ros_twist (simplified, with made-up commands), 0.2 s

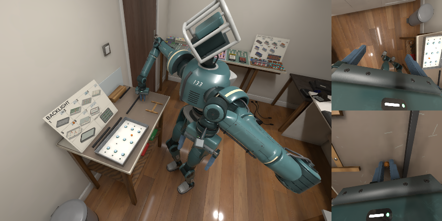R 231 -476 13, 0 0 -100, 84 -54 0, 16. L 302 330 386, 22 10 -97, 38 -92 0, 110. Base. Camera 543 530 884, -35 -63 -69, -90 44 5

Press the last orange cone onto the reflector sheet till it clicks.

right_twist: {linear: {x: 0.000, y: 0.000, z: 0.000}, angular: {x: 0.00, y: 0.00, z: 0.00}}
right_gripper: {position: 0.000}
left_twist: {linear: {x: 0.000, y: 0.000, z: 0.000}, angular: {x: 0.00, y: 0.00, z: 0.00}}
left_gripper: {position: 0.110}
cmd_vel: {linear: {x: 0.000, y: 0.000}, angular: {z: 0.00}}
